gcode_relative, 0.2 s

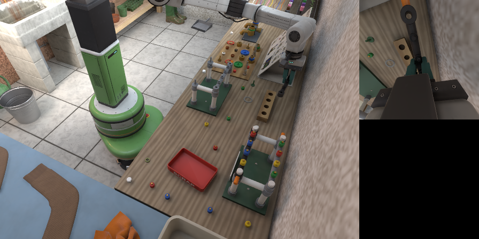R 968 44 150, 14 -2 -99, 98 -13 14, 17. Base. Camera 895 -963 837, -29 61 -74, 90 43 1

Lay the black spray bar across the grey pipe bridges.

G91 G1 X-19.9 Y-3.3 Z21.2 A-0.1 B0.0 C-8.5 S11.1
